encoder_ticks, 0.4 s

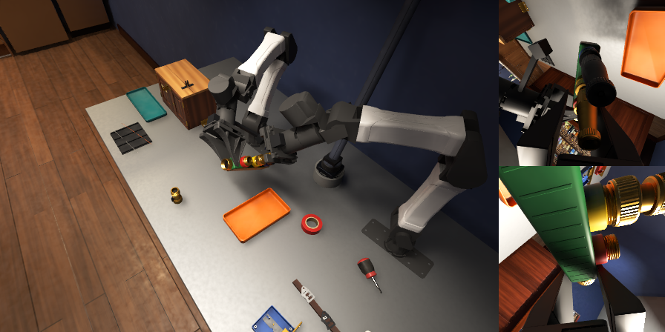R joints 15 -40 144 6 63 35, 316 -129 198, 70 65 -30, -34 67 66, 36. L joints 62 -4 101 36 90 41, 225 -77 211, 35 -65 -67, 46 74 -48, 37. Camera 650 305 807, -45 -49 -75, -74 67 0
2218,1590,3691,2112,2768,2446,36,2758,2002,3192,2456,3075,2517,37

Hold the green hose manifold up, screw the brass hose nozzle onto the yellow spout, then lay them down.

2218,1590,3691,2112,2768,2446,26,2721,1944,3300,2407,3039,3013,37
